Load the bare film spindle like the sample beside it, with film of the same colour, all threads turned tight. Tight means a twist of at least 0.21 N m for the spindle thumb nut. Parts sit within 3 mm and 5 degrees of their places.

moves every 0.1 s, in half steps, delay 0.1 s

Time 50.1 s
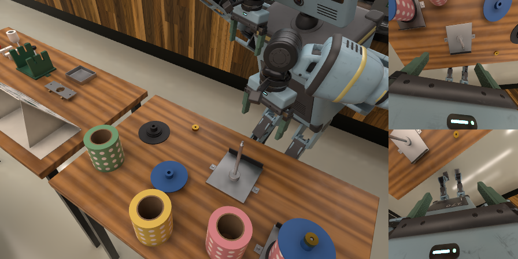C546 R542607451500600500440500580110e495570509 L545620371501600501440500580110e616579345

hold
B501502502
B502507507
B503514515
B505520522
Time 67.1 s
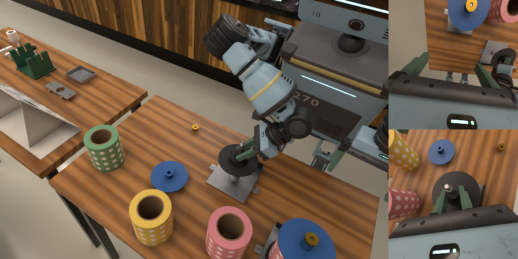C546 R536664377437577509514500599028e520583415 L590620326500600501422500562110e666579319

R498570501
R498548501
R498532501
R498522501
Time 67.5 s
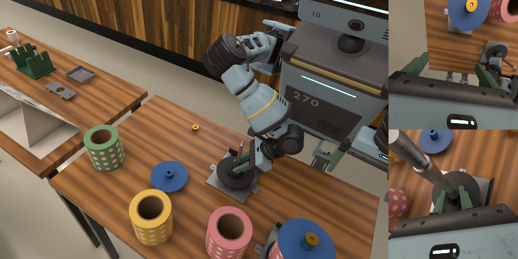C546 R536679377437577509514500599028e520593410 L590620326500600501422500562110e666579319

R498512501
R498508501500500500500
hold
hold
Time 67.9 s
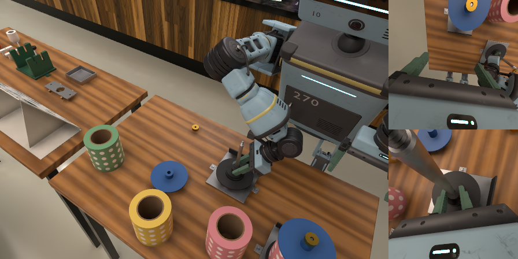C546 R536682377436576509514500599028e520595409 L590620326500600501422500562110e666580319

R498508501499500498518
hold
hold
hold
R502498504
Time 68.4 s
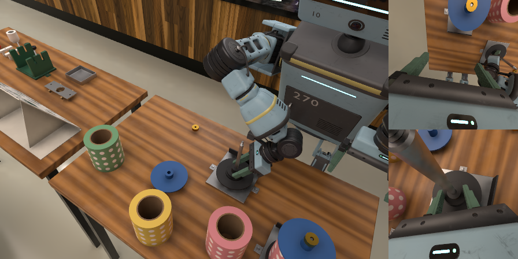C546 R536682377436577509514500599045e520595409 L590621326501600501422500562110e666580319

R506490503
R517468498
R528446494
R534426495501500497500
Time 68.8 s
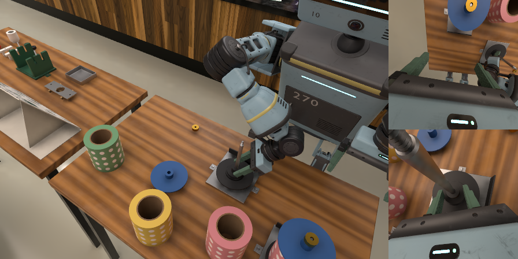C546 R538679377437577509514500599046e521593410 L590620326501600501422500562110e666580319

R529410496499500494500e507446521
R520400496499500489500e497438536
R511398499499500485500e484446547
R504396500498500483500e479450554
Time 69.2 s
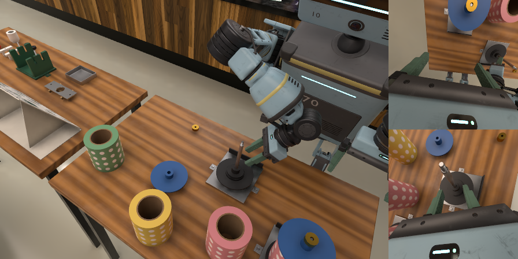C546 R544660376440580508514500599046e522582414 L590620326501600501422500562110e666580319

R503398501497500481500e481458553
R504396498497500481500e485462549
R502398495499500482500e490468541
R493410479499500480503
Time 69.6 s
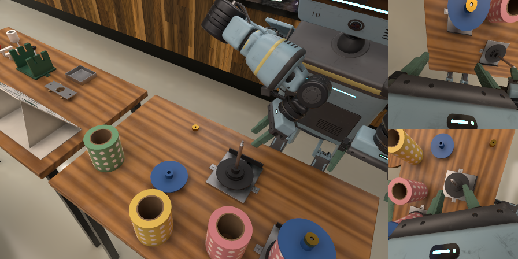C546 R545637376452587506514501599046e518572426 L590620326500600501422500562110e666579319

R482428453498502479500
R469454430498502479500
R461486414497500481500
R459518411497500481500
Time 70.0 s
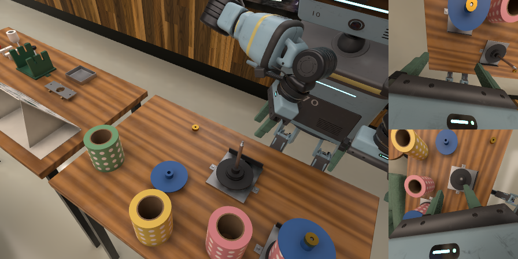C546 R542621367466594505514500599049e517571428 L590620326501600501422500562110e666579319

R461542414497500481500
R466564420497500481500e504550457
R469578430496500484500
R474586439496500484500
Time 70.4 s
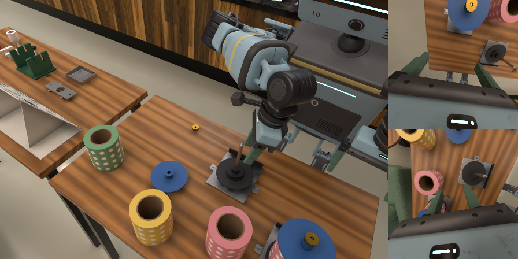C546 R534629349481598504515499599049e518581419 L590620326501600501422500562110e666579319

R476590443496498484500
R478586446496498484500
R481576451497500486500
R485558463497500490500
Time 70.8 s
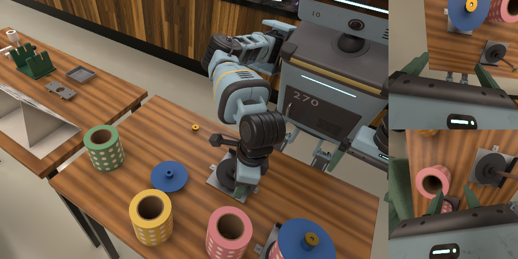C546 R528647336494600501514500599049e518595411 L590620326501600501422500562110e666579319

R491538475497500495500
R496520488498500496500
R498508496
hold
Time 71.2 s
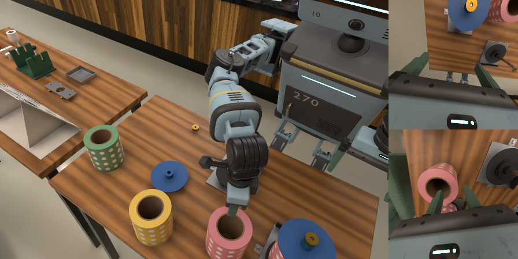C546 R526656330500600500514500599049e521602407 L590620326501600501422500562110e666579319

hold
hold
R502508499
R503518501
R504530500
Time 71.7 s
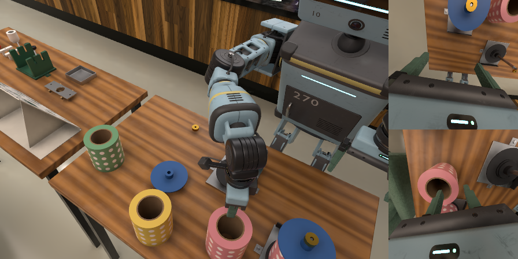C546 R526656330500600500514500599049e521602407 L590620326500600501422500562110e666579319

R504538500500500500497
R504540500
R503536501
R501526502
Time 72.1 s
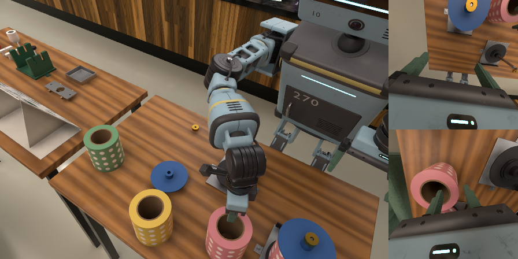C546 R527664330500600500514500599049e520606407 L590620326501600501422500562110e666579319

R500520500
hold
hold
hold
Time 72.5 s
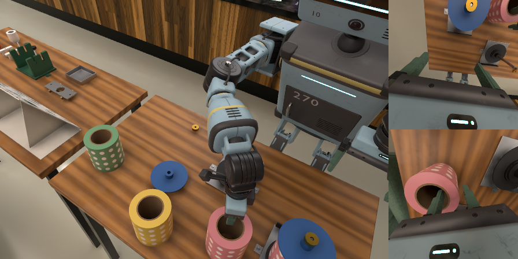C546 R527669330500600500514500599046e520608407 L590620326501600501422500562110e666579319

hold
hold
R500514500
R500524500502500499474
R501518502
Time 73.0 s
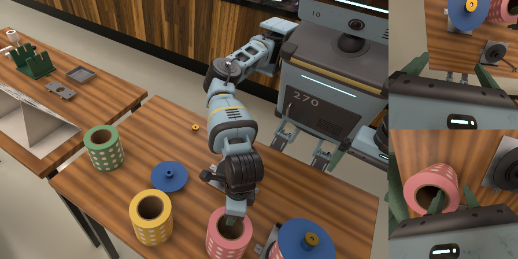C546 R527670330500600500514500599046e520609407 L590620326500600501422500562110e666579319

R500506500500500500500
hold
R500498500
R500490500
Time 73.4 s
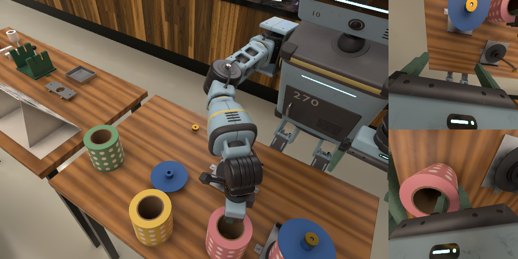C546 R527672330501600500514500599025e520610406 L590620326500600501422500562110e666579319

R501476502500500500492
R503448510
R505424518
R506404533
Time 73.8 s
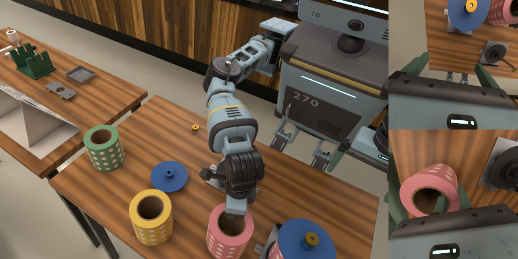C546 R528666331501600502514498599025e520608407 L590621326501600501422500562110e666579319

R510400544e468438547
R511398551e469436548
R512402552e475442550
R512402552e479446550
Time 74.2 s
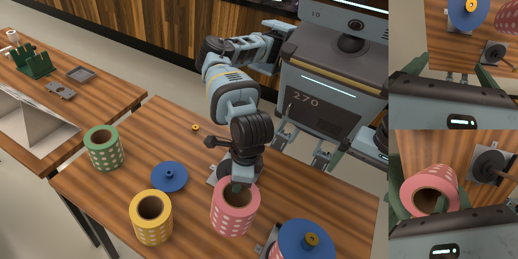C546 R529646341500600502514498599025e514596415 L590621326501600501422500562110e666579319

R512402552e484446550
R511406555e487450548
R513406559496500500500e486454551
R515422571e480462561
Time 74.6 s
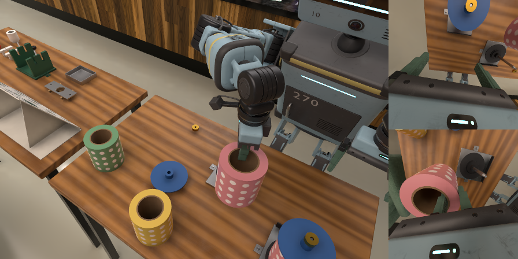C546 R532624355500600502514498599025e510583427 L590621326501600501422500562110e666580319

R518436584e476464570
R521458593e471476577
R521476598e469488578
R520490592e471496572
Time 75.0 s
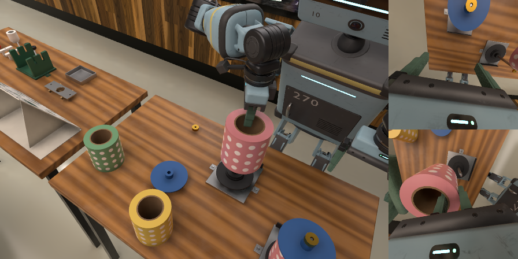C546 R536615372500600501514499599025e506578439 L590620326500600501422500562110e666579319

R516492576e479498561
R512494552e487498543
R508496532e492500527
Re497498515
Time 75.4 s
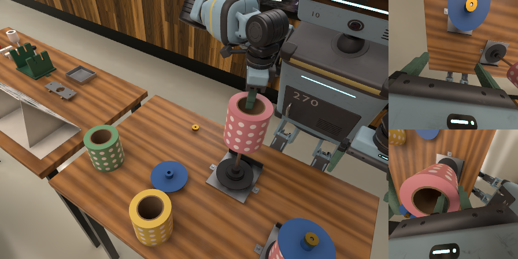C546 R539615387500600501514499599025e501577451 L590621326501600501422500562110e666580319

R501494502
hold
R502492499
R502494499496500500500
